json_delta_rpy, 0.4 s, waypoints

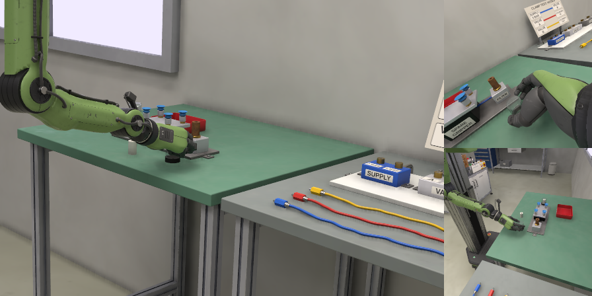R 477 -188 879, 62 54 -57, 65 -76 0, 46, tips 15 16 125, 24 78 125, 6 77 125, -10 40 66. Base. Camera -865 -1447 1354, 75 61 -25, 64 -77 4

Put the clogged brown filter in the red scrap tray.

{"arm": {"position": {"x": 15.2, "y": 2.6, "z": 58.0}, "rotation": {"roll": -6.4, "pitch": 7.4, "yaw": 1.9}, "thumb": {"thumb_x": -0.6, "thumb_y": 0.2, "thumb_z": 0.0}, "index": {"index_x": -0.1, "index_y": 0.5, "index_z": 0.0}, "middle": {"middle_x": -0.1, "middle_y": -0.1, "middle_z": -0.1}, "ring": {"ring_x": 0.0, "ring_y": 0.0, "ring_z": 0.1}}}
